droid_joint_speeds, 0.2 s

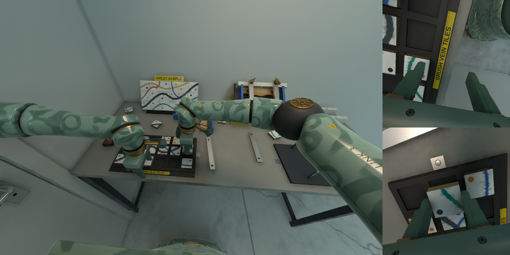R joints 91 -1 -104 72 -116 89 -43, 473 48 58, -1 1 -100, -100 1 1, 45. L joints 97 50 -112 127 -127 87 -37, 360 202 72, -1 0 -100, -100 1 1, 64. Torso joints 358. Base. Head 5 46. Camera 139 7 536, 69 5 -72, 8 -100 0

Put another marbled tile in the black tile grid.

[-0.05, -0.03, -0.02, -0.05, -0.01, -0.04, 0.01, 0.68, 0.00, 0.00, 0.00, 0.00, 0.00, 0.00, 0.00, 0.42, 0.000, 0.000, 0.000, 0.00, 0.00, 0.00]
